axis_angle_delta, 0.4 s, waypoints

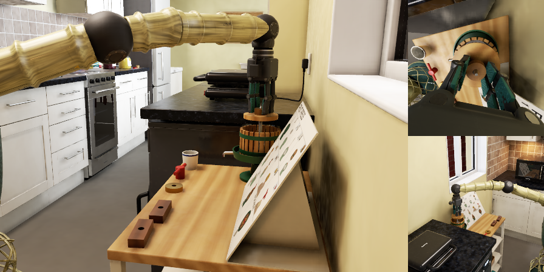R 942 173 231, 1 -1 -100, 76 -65 1, 36. Camera 760 -982 400, 1 98 -22, 100 0 1

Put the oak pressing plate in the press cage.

position: 0.0 0.0 -4.6; rotation: 0.86 -0.37 -0.34 0.1; gripper: 2.8
